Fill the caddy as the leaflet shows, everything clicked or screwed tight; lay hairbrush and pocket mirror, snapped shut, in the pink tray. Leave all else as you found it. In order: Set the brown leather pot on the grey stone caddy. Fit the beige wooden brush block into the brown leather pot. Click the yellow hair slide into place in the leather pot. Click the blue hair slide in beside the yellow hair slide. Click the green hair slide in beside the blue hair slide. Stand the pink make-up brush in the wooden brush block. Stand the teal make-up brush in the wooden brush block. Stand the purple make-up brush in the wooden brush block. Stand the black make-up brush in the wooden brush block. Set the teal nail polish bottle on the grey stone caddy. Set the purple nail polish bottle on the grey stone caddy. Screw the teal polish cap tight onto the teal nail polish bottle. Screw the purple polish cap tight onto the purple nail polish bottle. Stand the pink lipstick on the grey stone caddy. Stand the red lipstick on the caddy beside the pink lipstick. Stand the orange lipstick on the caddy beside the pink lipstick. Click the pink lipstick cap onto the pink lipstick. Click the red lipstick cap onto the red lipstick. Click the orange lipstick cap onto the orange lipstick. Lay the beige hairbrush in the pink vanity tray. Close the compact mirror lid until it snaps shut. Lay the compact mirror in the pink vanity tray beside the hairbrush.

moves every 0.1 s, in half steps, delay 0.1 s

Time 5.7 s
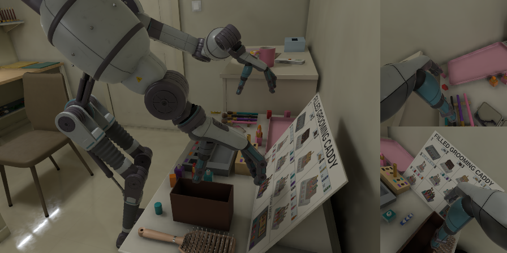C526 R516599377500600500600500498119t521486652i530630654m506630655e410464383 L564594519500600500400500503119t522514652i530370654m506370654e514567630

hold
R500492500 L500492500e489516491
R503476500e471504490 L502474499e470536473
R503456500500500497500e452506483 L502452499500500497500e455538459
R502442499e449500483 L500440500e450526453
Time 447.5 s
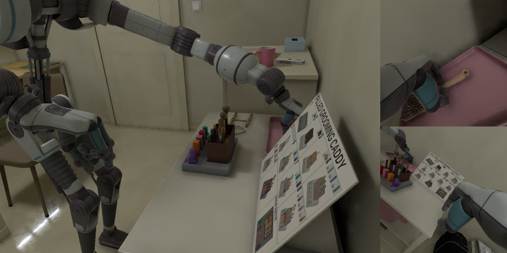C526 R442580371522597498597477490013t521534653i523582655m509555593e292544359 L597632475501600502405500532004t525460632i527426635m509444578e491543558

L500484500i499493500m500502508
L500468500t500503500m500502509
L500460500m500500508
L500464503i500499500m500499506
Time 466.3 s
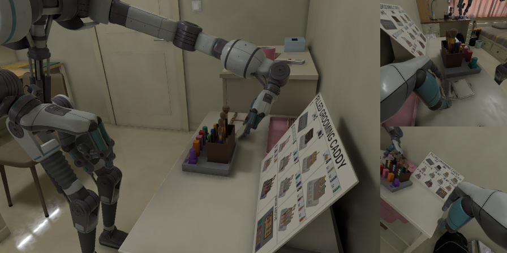C526 R443580371523597498597477490013t521534653i523582655m509555593e292544360 L547622486458590510520498598042t521483653i521398654m509444579e493536568

L478488505492500465500
L477490504492500465500
L478488505490500464500
L478490505490498464500
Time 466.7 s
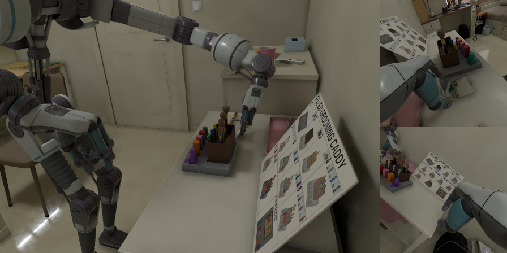C526 R442580371523597498597477490013t521534653i523582655m509555593e292544360 L545620487478597506520498598042t521483653i521398654m509444578e491534583

L478492505492500465500e477482578
L477494507492500465500e477482569
L477496507492500465500e475484563
L475498505492500465500e474488559
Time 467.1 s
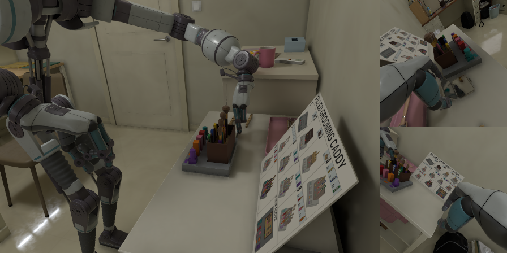C526 R442580371522597498597477490013t521534653i523582655m509555593e292544360 L541619488504600501520499598042t521483653i521398654m509444578e486530599

L475500505492500465500e476490552
L475502505492500465500
L478504505493500464500
L477506504493502464500
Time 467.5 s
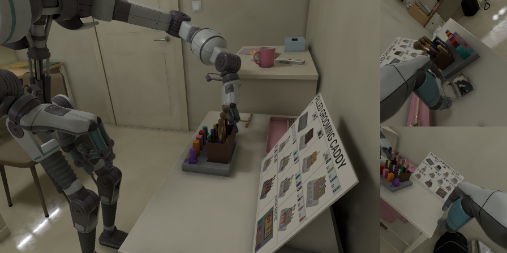C526 R442580371523597498597477490013t521534653i523582655m509555593e292544359 L537618488528596495519499598042t521483653i521398654m509444578e481528610

L475508505493502467500
L475510505493500467500
L478512505493500464500
R500500500 L480512504493500464500
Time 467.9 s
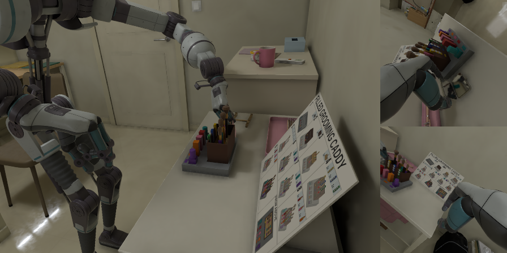C526 R442580371522597498597477490013t521534653i523582655m509555593e292544359 L534619489551586490519500598042t521483653i521398654m509444578e475531618

L485510504494500471500
L491508502496500480500
L498504501
hold
